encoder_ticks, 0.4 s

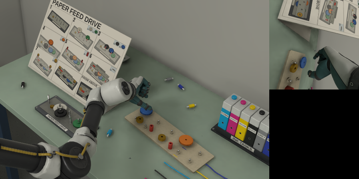R joints 16 47 69 13 -39 -18, 492 -699 67, 6 -71 -71, 100 6 3, 30, tips 15 16 125, 15 78 126, 7 44 74, -10 40 66, -22 39 59. Torso joints 348. Base. Camera -624 -478 1042, 77 -12 -63, -12 -99 5
2227,2586,2836,2196,1600,1843,30,15,16,125,15,78,126,7,44,74,-10,40,66,-22,39,59,348,0,0,2048

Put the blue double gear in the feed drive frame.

2229,2561,2804,2170,1630,1846,30,16,16,125,15,78,126,7,44,74,-10,40,66,-21,39,59,348,0,0,2048
